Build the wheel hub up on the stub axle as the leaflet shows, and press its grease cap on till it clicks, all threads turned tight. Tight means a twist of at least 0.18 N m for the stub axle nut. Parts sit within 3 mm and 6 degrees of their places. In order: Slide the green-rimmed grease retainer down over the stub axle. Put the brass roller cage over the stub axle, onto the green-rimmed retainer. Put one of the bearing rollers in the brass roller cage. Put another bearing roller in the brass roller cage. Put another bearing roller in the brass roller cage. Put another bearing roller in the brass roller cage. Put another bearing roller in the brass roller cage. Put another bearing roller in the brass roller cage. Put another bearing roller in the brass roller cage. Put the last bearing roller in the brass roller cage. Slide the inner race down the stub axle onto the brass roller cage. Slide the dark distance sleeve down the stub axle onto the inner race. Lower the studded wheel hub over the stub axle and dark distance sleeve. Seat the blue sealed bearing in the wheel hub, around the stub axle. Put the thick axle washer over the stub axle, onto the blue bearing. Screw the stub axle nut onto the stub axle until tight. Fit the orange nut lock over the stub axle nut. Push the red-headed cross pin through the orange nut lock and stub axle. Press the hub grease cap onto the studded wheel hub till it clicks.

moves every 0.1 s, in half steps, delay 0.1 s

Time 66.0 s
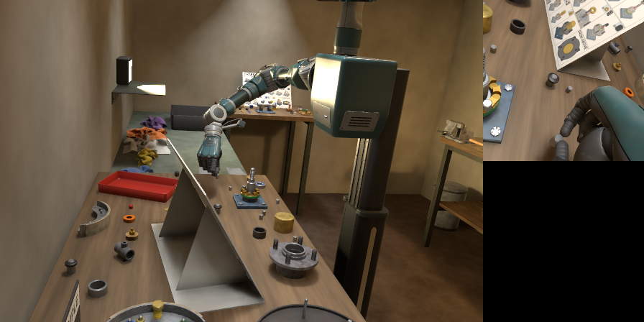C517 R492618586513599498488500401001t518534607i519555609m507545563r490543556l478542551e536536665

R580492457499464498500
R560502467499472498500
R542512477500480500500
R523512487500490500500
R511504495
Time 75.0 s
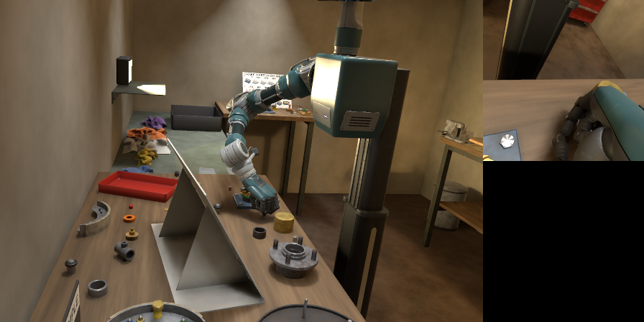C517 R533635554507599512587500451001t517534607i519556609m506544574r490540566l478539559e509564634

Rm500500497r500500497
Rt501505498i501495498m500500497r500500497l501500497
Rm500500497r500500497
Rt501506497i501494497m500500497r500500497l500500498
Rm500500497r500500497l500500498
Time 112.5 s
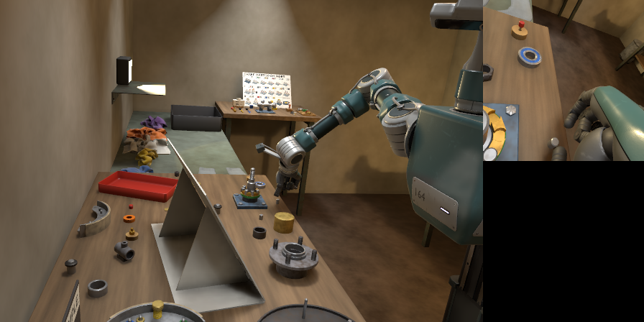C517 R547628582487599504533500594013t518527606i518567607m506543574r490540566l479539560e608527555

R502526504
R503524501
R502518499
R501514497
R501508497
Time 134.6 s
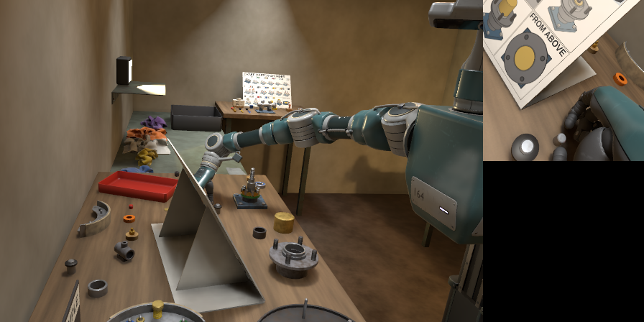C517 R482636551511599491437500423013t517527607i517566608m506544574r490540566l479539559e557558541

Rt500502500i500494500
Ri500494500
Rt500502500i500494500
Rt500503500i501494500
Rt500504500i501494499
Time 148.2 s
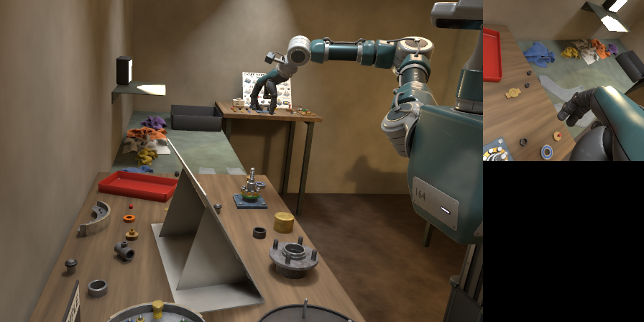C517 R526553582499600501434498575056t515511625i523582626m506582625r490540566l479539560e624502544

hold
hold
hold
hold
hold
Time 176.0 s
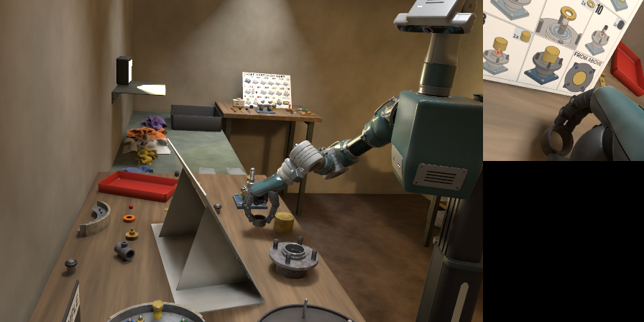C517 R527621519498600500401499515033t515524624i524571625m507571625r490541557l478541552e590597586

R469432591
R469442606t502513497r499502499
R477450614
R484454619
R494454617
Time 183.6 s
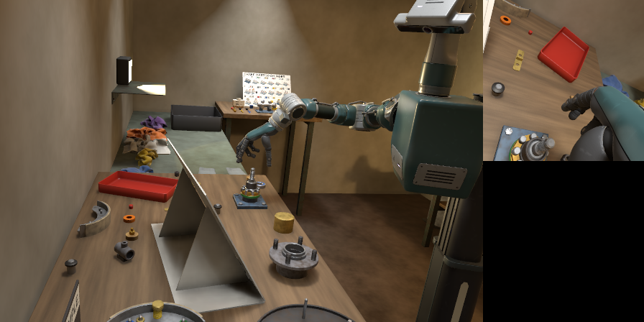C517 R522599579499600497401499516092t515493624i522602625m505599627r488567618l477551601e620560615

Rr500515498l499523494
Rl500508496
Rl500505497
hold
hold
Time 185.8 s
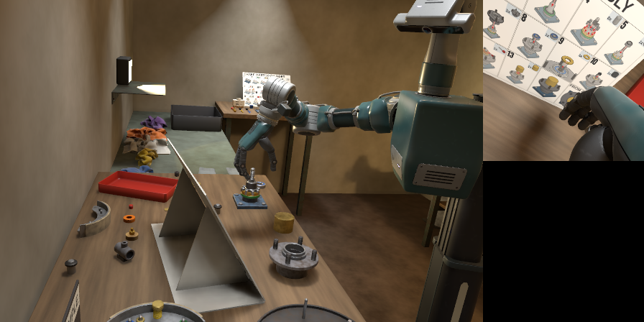C517 R524588515533594505407534483061t515509625i521585625m504585626r488586622l473585610e565562590

R534544386501500493500l501499500e448512423
R530550388501500493500l499505498e454526418
R528552393501498493500
R525550399501498493500
R523546411501498493500e473520426
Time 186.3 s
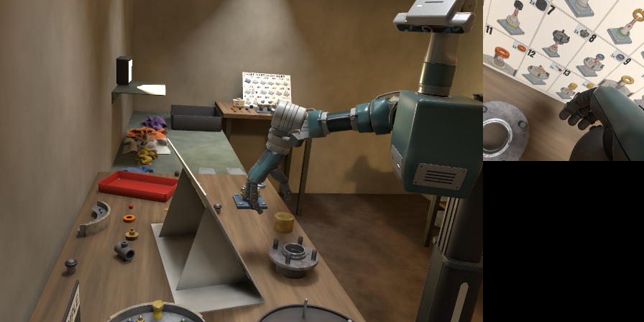C517 R532600487539592507410540484062t515509625i521585625m504585626r488586622l474583611e552564569

R521540425502498495500e476498443
R515538445500498496500e485494461
R510534465
R505522482
hold
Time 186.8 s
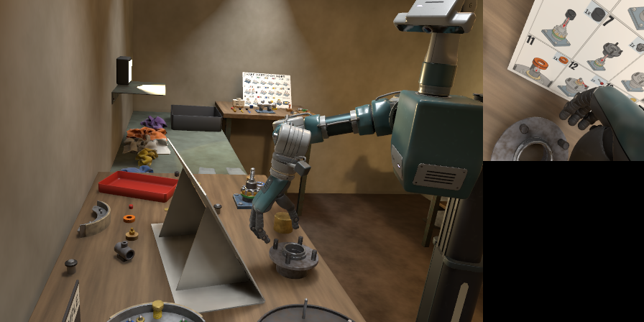C517 R536610472543590509412544483062t515509625i521585625m504585626r488586622l474584611e547567555

hold
R502500499
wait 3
R502500499
hold
hold
R503512492500486500500
R507524486500474500500
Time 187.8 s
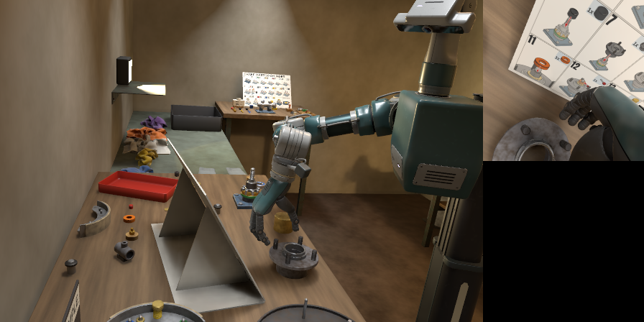C517 R536611472543590508412544482062t515509625i521585625m504585626r488586622l474584611e547567555

R506534484500474500500
R506538489500482500500
R504536494500490500500
R503534497
R501530497
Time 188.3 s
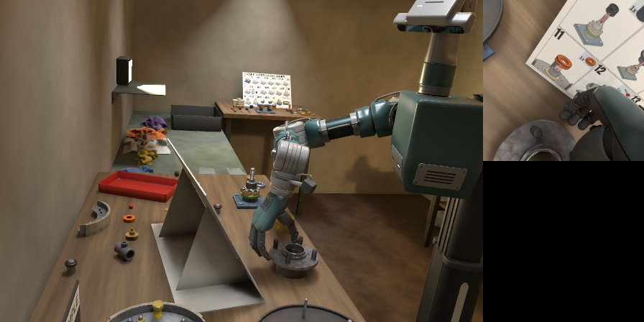C517 R537620470541590516416544467062t515509625i521585625m504585626r488586622l474584611e548571553

R502526499
R502520499
R502516499
R501510497
hold
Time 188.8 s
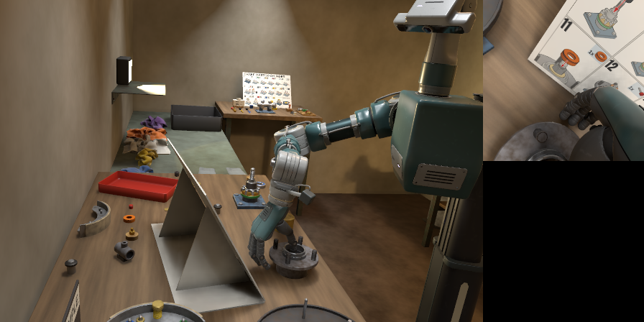C517 R537625470541590516416544467062t515509625i521585625m504585626r488586622l474584611e549574554

hold
Rt500502500i500497500m500497500r500497500
Rt500504500i500495500m500495500r500495500l499502499
Rt500504500i500495500m500495500r500495500l499502499
Rt500504500i500495500m500495500r500495500l499502498
Rt500504500i500495500m500495500r500495500
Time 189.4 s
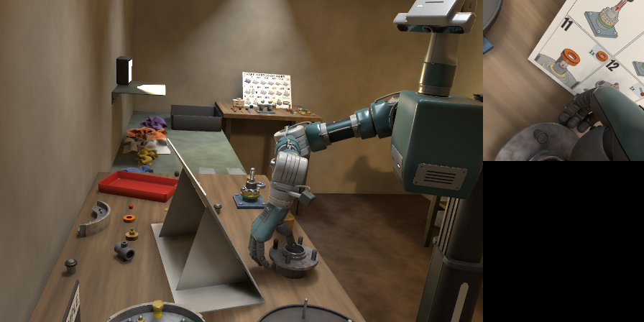C517 R537626470541590516416544467053t515512625i521580625m504580626r488581622l473583611e549574553

Rt500504500i500495500m500495500r500495500
Rt500504500i500495500m500494500r500495500l500497500
Rt500504500i500495500m500494500r500495500l500494500
Rt500505500i500495500m500494500r500495500
Rt500504500i500495500m500494500r500495500l500496500
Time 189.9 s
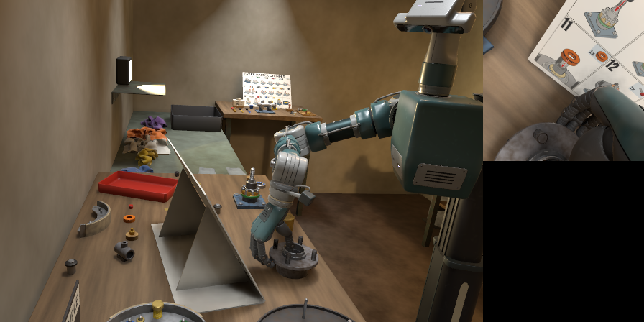C517 R537626470541590516416544467039t515518625i521572625m504571626r488573622l473580609e549574553

Rt500500499i500495500m500494500r500495500l500495500
Rt500510498i500495499m500497499r500494500l500491500
Rt502529492i500486496m500494497l500489500
Rt505545482i499478492m501490495r500494498
Rt506547479i499476491m501488495r501491497
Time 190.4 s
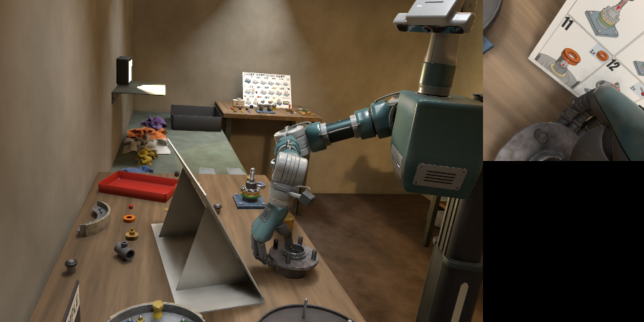C517 R537626470541590516416544467029t514523624i521568625m504567625r487568622l472568609e549574553

Ri499473489m500487495r501490497l500498500
Rt506540481i499472489m500488496l500497500
hold
Rm500492497r500491497
R499494498
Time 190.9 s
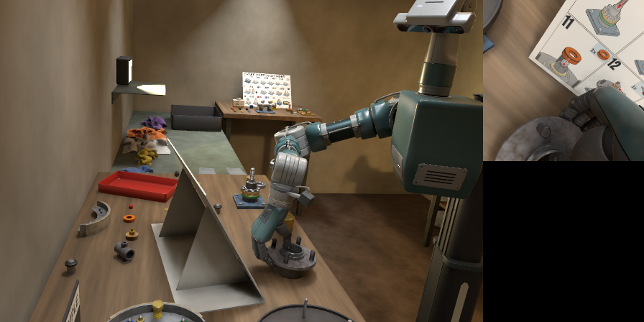C517 R537626470542589516417545468019t515529622i522565624m504561623r488565621l472564609e549574553

R501486497501500497500
R501474497503500492500
R501458497504500485500
R496446502505500482500
R489440525505490487500
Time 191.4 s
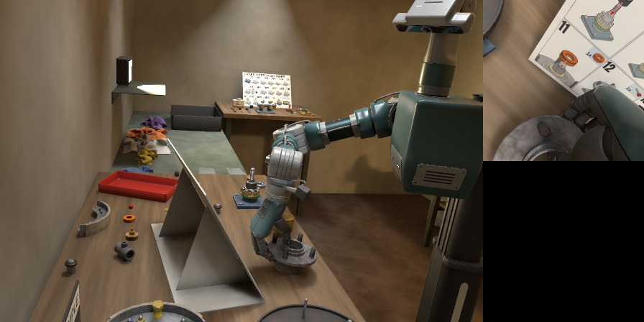C517 R537621470548586517420551468020t516529623i522565624m503562623r487563621l472563609e548573552

R484448551502478495500
R479460575501470497500e507470560
R476468588501464497500e513470569
R474468593501460497500e519470571
R474466593501460497500e522468569
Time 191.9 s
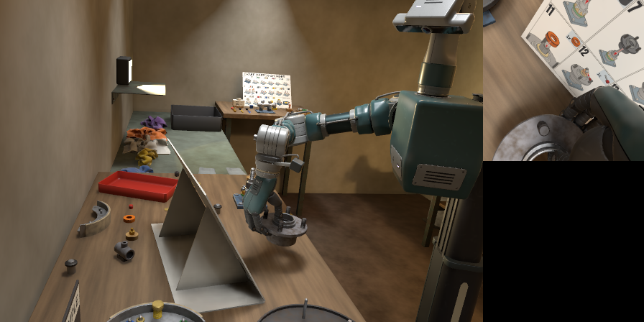C517 R531612487545585529431553451020t516529623i522565624m503563623r487562621l472563609e549566563

R476466592503460497500e524470564
R476466592503460497500e525468559
R476466592503460497500e527472556
R476468592504460498500e531476554
R476466592504460498500e530476548
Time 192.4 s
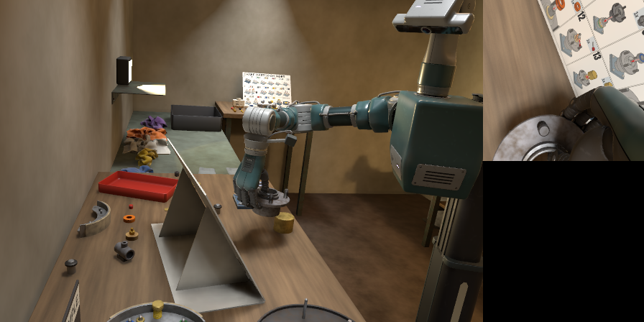C517 R524605513533585542452553430020t516529623i522565624m503563623r487562621l472563609e556559580

R476466592504460498500e531476545
R476466592503460497500e529474540
R476466592504460498500e526474534
R477466594504460498500t504539481m501491498r501493498e528476533
R477466594504458498500e526480528
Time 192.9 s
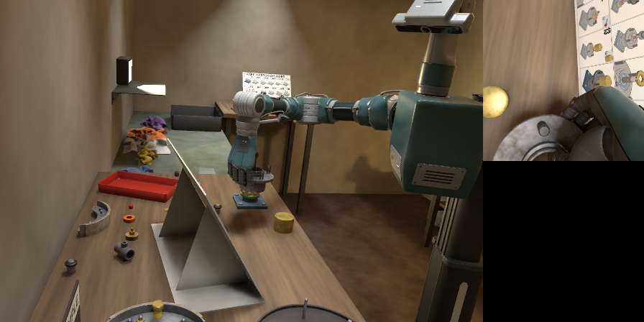C517 R517598538516585550480553418020t516529623i522565624m503563623r487562621l472563609e565553592

R477466594504458498500e525476526
R478464591504460500500e521476521
R480466586504462500500t503539481r501492497e519480518
R481468579504466500500e515484513
R483472569504470500500e511482510
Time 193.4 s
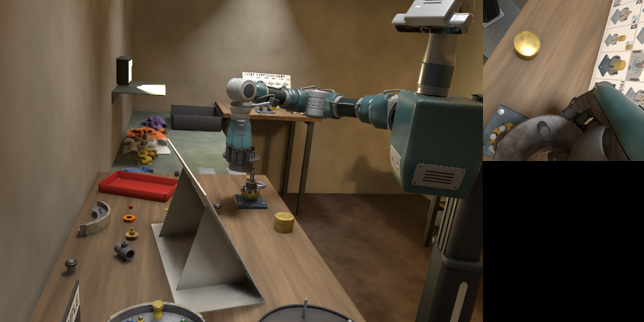C517 R510592563498585553509553416020t516529623i522565624m504563623r487561621l472563609e573549600

R487478559506474499500
R490488542504480500500
R494498527504486500500
R499500512
hold
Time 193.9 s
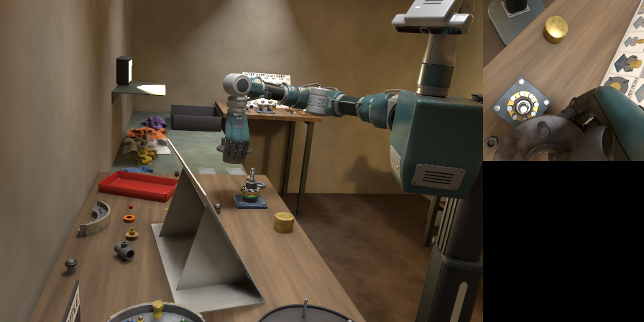C517 R507591576489585552525553419020t516529623i522565624m504563623r487561621l472563609e575547602

hold
hold
R504492494505500502500
R506492493m501491498r501491496
R517492490505500502500
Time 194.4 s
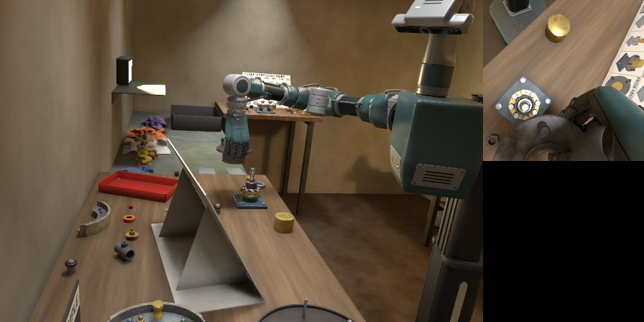C517 R507591576489584553525554420020t516529623i522565624m504563623r487561621l472563609e575547602

R533492485506502504500
R550492480508502503500
R561494475508504503500
R563498474508504503500
R557508474506504504500
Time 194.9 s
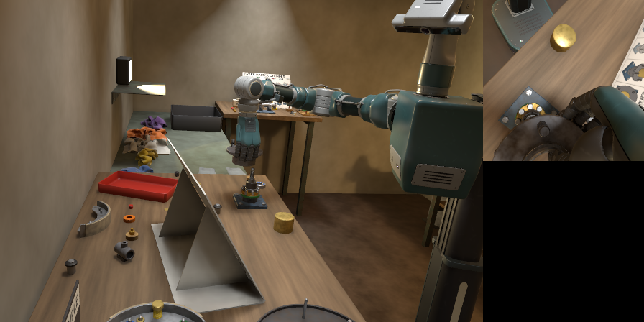C517 R517591572489582556523557421020t516529623i522565624m504563623r487561621l472563609e580547605

R538524483
R519538489
R506542495
R502540495e502510499
R504534494504500500500e499508498
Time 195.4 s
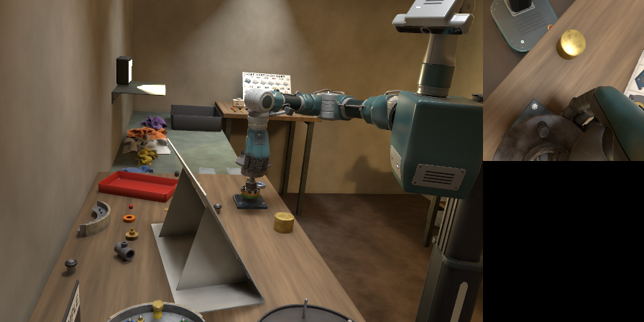C517 R523601570489582557521558421020t516529623i522565624m504563623r487561621l472563609e586551608

R505528496e502510499
R502522495e503508501
R503518497
R502512495
R502508495i497474490m501492499r502490496
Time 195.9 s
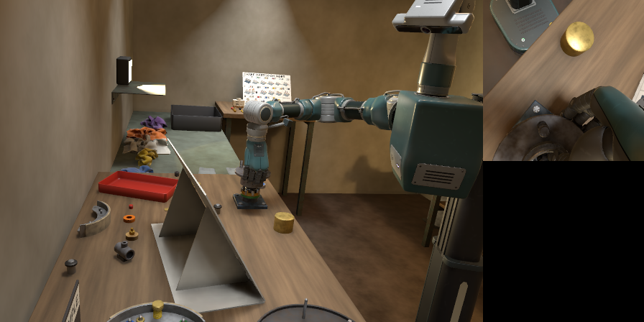C517 R524609570489581557521558422020t516529623i522565624m504563623r487561621l472563609e586553607

hold
R503496497i500475491m501491498
Rt501539481i504477492m501492498
hold
Ri502476491r500493496
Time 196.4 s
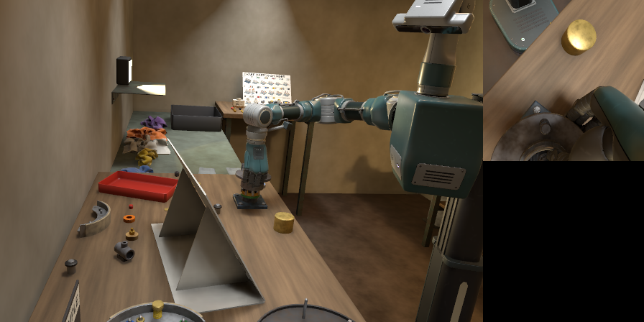C517 R524611570489581557521558422020t518529623i518565623m504564624r489559621l472563609e586554607

hold
R502488495
Rt500538482
hold
hold
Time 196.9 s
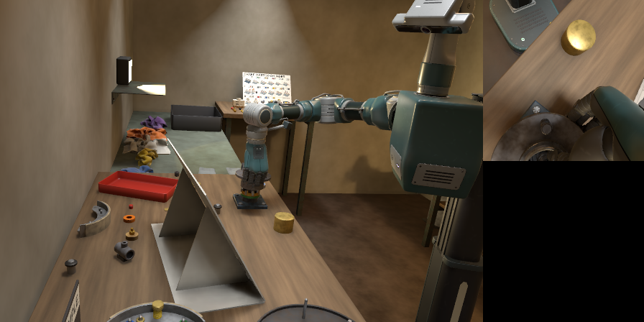C517 R524611570489581557521558422020t517529623i516565623m504564624r488560620l472563609e586554607

R502496495508488499500
R503502497512478497500
R503506497510482498500t499538482
R503508497
R503510497
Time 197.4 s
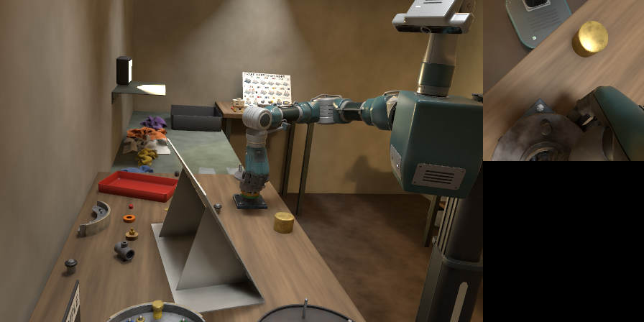C517 R523613570484579559531561427020t516529623i516565623m504564624r488560620l472563609e585554606

R502510495
R502506495
R504504494t499538482i504475492
hold
hold
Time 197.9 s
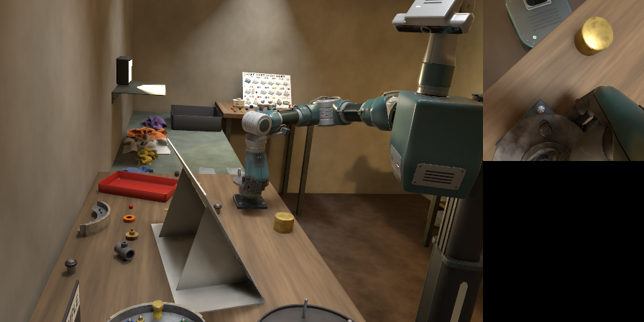C517 R524617570484579559531561427020t515529623i521564624m505564624r488561620l472563609e585556606

R500490496i497477491l501497499
hold
R498498496501500502500t501530488i498482494m500494499r500494497l501498500
Rt499511497i501492498m501498500r500498499l500501500
R502498495t499499500i503499500m501501500r500501500l500502500
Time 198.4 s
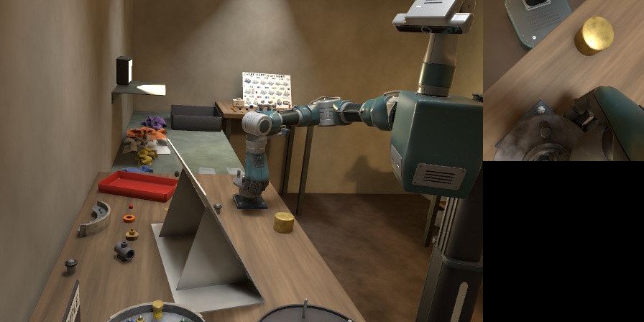C517 R524618570485580559530560426021t514529623i521565624m505564624r488562620l472563609e585556606

R501496493t499498500i502500500m500501500r501501500l500503500
R503498492t499497500i501499500m500502500r501501500l500503500
R504498489t499496500i501500500m500503500r500502500l500503500
R506500489t499491501i500503500m500507501r500507500l501507500
R505500487t499484501i499511500m499516501r499515500l500513500
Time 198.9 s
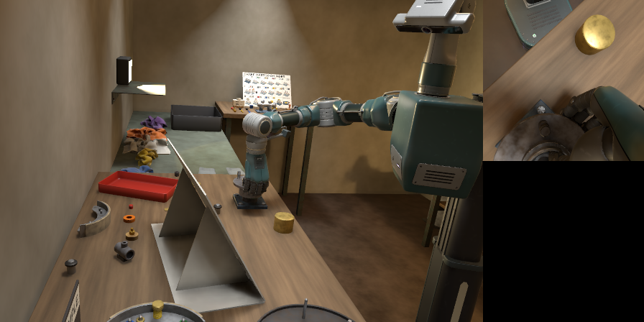C517 R524618570484579560530561427026t515527623i524569625m505567624r488566621l472567609e584557606

R506502489t500478501i498519500m499517501r500515500l500518500
R506506493499500498500t500478500i498514500r500515500l500514500
R505506496t500479500i499505500r500508500l501508500
R504504498t500480499
R503504501t500482499
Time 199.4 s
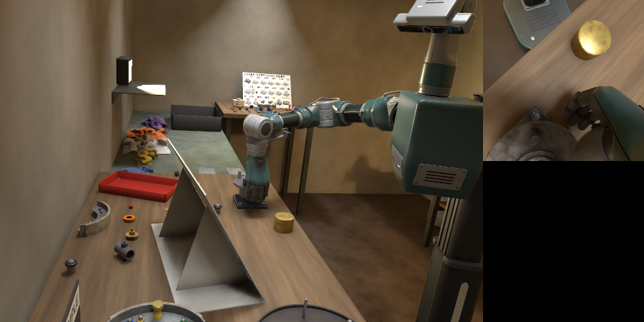C517 R524619567484579559531560426059t515512624i522586625m504585625r488586621l472588609e584557605

R503504501t500483499i499500500
R503502501t500484499
R503486503
R504466505
R502444505t500488499
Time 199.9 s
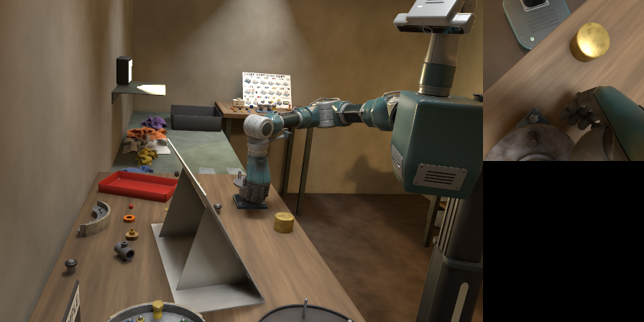C517 R525617566484579559531560426065t515506624i521585625m504585625r488586621l473588609e584558605

R502432504
R502432504t501490499
R503444503t501497499
R504468498t500508500
R503488497t500510501
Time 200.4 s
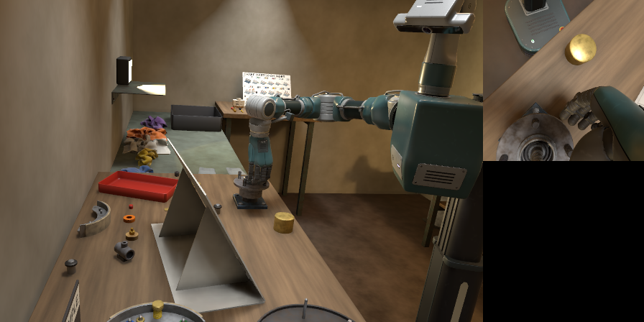C517 R525603567484579559530561426071t515499624i521586625m504585625r488586621l473588609e584552606

Rt500507501
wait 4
R501500497
hold
hold
hold
Ri500501500
Rt500496500i501506501m500503500r500493499l500499500
Rt500488500i502510501m501510501r500476490l502481500
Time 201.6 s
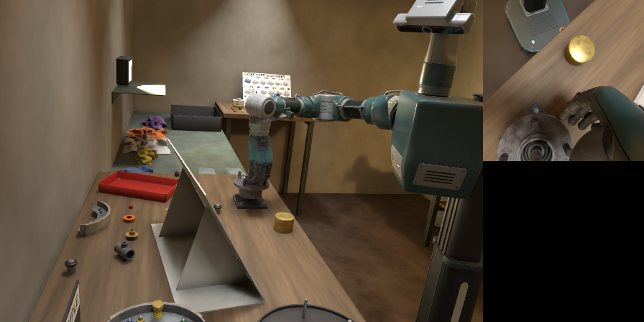C517 R525602567485579559530561426063t515508625i521586625m504585625r488586621l473588609e583552606

Rt500483499i502516499m501516500r501459469l506457486
Rt500485498i502514498m502516500r502466454l506455462
Rm501511499r502482459l503476453
Rr501496482l500495469
Rr500499496l500501490
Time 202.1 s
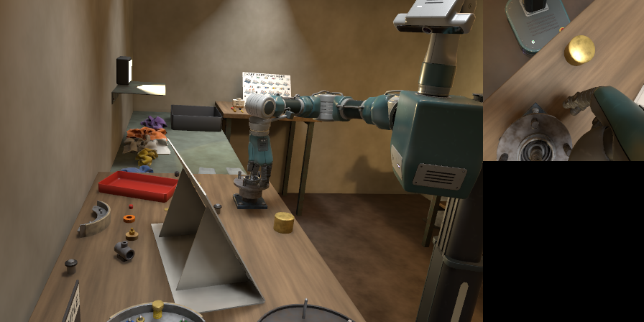C517 R525602567485579559530561426096t515489623i523606624m506605626r490541574l479537573e583552606

Rr500500498l501500498
Rl501500498
Rl500501497
Rt500506501i500498500m500498500r500500498
R508482503498500501500t500513501i500493501m500492500
R519464513495502498500t500516501i500488501m500487500e522478514
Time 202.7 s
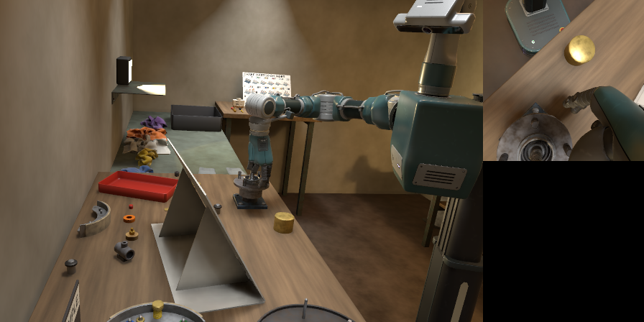C517 R525602567485579559530561426096t515490623i524605624m506606625r490540567l479539560e583552606

R540464535488506497500t500514500i500486500m500487500
R559478557480512494500t500507500i500488500m500488500
R568492579471516493500t500506500i500498500m500497500r500500499
R569496594466518493500t501519499i500493501m500491500r500500497l500500498
R548500606463520495500t500501500i500497500m500497500r500500499l501500500
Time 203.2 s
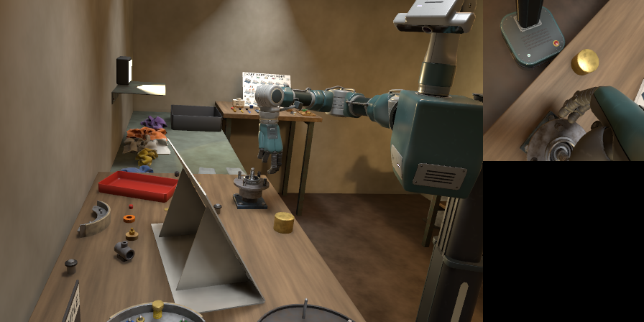C517 R536597578491587548527548417065t515508624i523588625m506589625r490540566l478539559e599548614

R524508612461522496500t500495500r500500501
R497528609462520498500l500500501
R478552602466518498500
R466568585473514499500
R464572571478512501500
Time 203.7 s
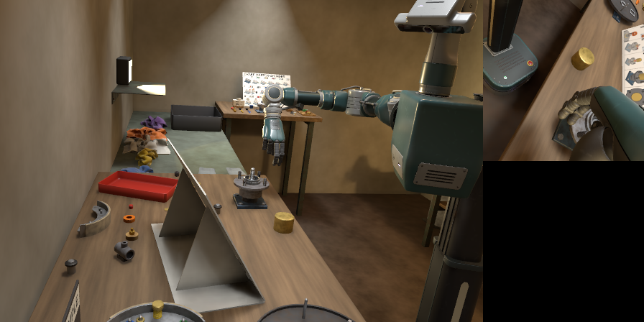C517 R540603605500599517512517402062t515509624i524585625m506585625r490540566l479539559e614547617

R466568557483510501500
R470560546486508502500e437530482
R477552532490506502500e448522482
R486542522495504502500
R493526510498502501500
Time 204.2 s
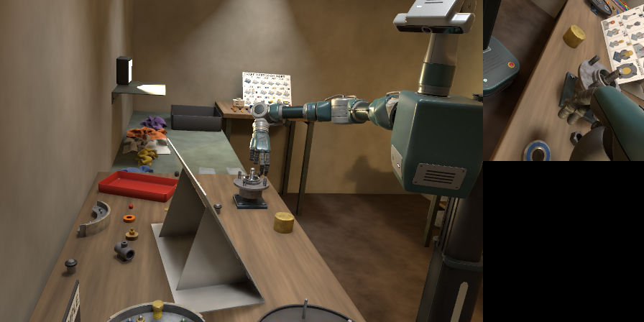C517 R532620619500600500503500400062t515508624i524585625m506585625r490540566l478539559e601555613

hold
R501500497
hold
hold
R503510497
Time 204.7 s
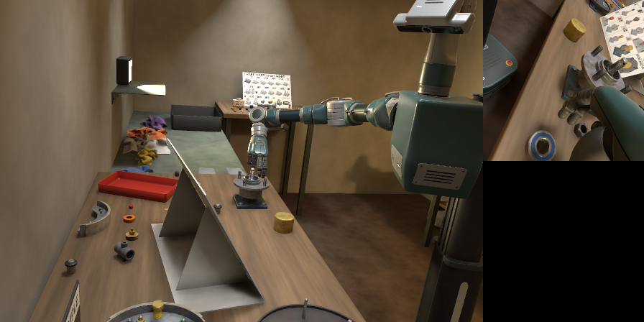C517 R531623621500600499502499400062t515508624i524585625m506585625r490540566l478539559e598557612

R504522498
R505530498
R505530498
R503526497
R503522497
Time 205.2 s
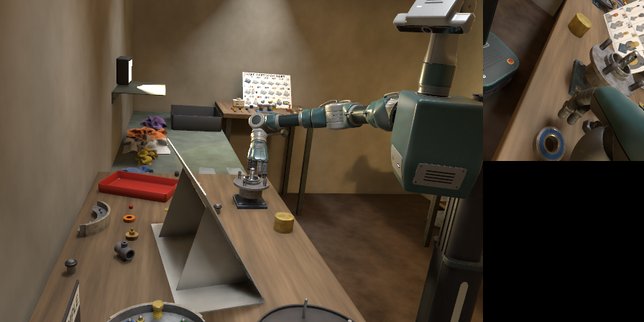C517 R532630621500600499502499400062t515508624i524585625m506585625r490540566l478539559e597559611

R501518497
R503514497
R503508497
hold
hold
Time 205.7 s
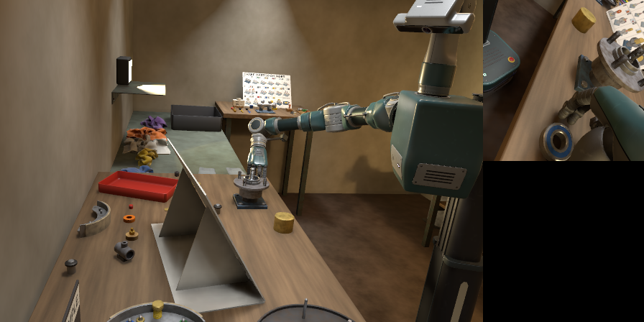C517 R532634621500600499502499400062t515508624i524585625m506585625r490540566l478539559e596561610

Rt500503500i500498500m500498500
Rt500509500i500492500m500493500
Rt500513500i500488500m500488500
Ri500489500m500489500
Rt500503500i500499500m500499500r500500499
Rt500507499i500499499m500501499r500500497l501500498
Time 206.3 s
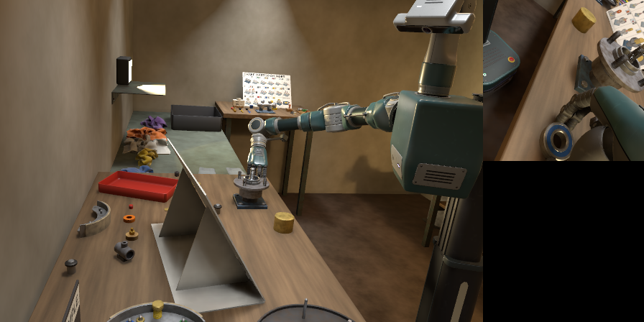C517 R532634621500600499502499400043t515518624i524575626m506575625r490540566l478539559e596561610

Rt501513498i499496499m500498499
Rt501511498m500496499r500500497l501500497
Rt501512498i499491499m500492499r500500497
Rt501512498i499490499r500500497l501500498
Rr500500497l500500498
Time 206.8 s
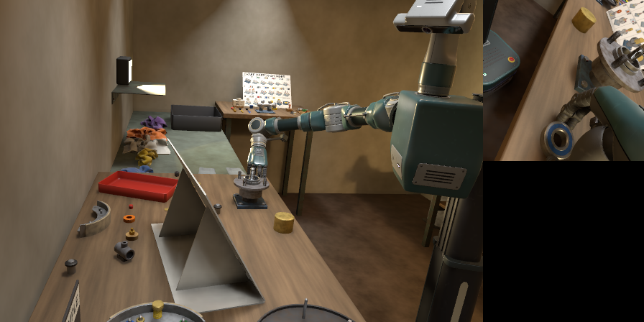C517 R532634621500600499502499400041t515520624i524576625m506576625r490540562l479539556e596561610

R501496497t501513498r500500497l500500498
R501482497
R502464495r500501498l500501498
R501440487
R496420476
